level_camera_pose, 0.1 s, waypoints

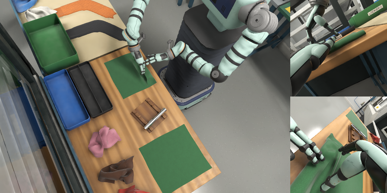R 58 1093 675, 0 100 0, 44 0 -90, 81, tips 12 -11 103, 18 89 104, 3 90 105. L 132 1163 747, -56 83 -1, 69 47 55, 24, tips 47 -88 62, 22 -120 81, 4 -129 85. Base. Camera 1938, 8 91 40, 100 -8 0
R514773419500600500544500410081t500500500i500500500m500500500 L533791437444583499569547555024t500500500i500500500m500500500 B500500500

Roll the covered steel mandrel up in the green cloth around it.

R514774419500600500543500410080 L533792437447585501571543556009m495520516 B500500499
